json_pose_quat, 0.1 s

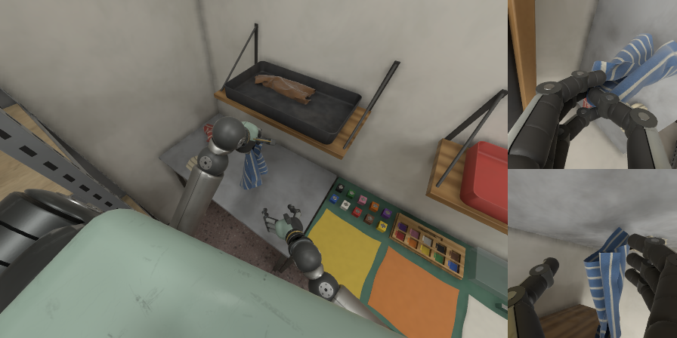R 416 47 133, 65 49 -58, -65 75 -10, 80, tips 0 -50 145, 23 48 147, 0 48 146, -23 48 147. L 543 212 346, 68 5 -73, -73 -5 -68, 0, tips 0 5 142, 23 5 142, 0 -10 150, -23 10 142. Base. Head 23 54. Camera 120 28 814, 53 22 -81, 39 -92 0
{"right": {"position": [0.416, 0.047, 0.133], "rotation": [0.443, -0.331, 0.824, 0.118], "gripper": 0.080, "thumb": [0.000, -0.050, 0.145], "index": [0.023, 0.048, 0.147], "middle": [0.000, 0.048, 0.146], "ring": [-0.023, 0.048, 0.147]}, "left": {"position": [0.543, 0.212, 0.346], "rotation": [0.266, -0.680, 0.636, -0.248], "gripper": 0.000, "thumb": [0.000, 0.005, 0.142], "index": [0.023, 0.005, 0.142], "middle": [0.000, -0.010, 0.150], "ring": [-0.023, 0.010, 0.142]}, "base": [0.000, 0.000, 0.000], "head": [0.397, 0.950]}

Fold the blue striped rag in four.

{"left": {"thumb": [0.000, -0.008, 0.135], "middle": [0.000, 0.009, 0.141]}, "head": [0.395, 0.948]}
